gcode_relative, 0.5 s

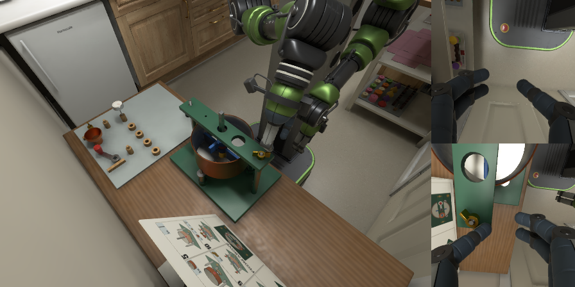R 424 237 1019, -1 0 -100, -98 -21 1, 30, tips 0 -24 145, 12 24 147, -12 23 146. L 152 221 726, 0 0 -100, -100 1 0, 36, tips 0 27 146, 12 -26 147, -12 -26 147. Base. Camera 725 387 1429, -39 -46 -80, -72 70 -4

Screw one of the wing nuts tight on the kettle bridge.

T1 G91 G1 X28.0 Y5.0 Z-1.2 A-0.2 B0.0 C2.0 S30.1
T2 G91 G1 X0.0 Y0.0 Z0.0 A0.0 B0.0 C0.0 S36.4
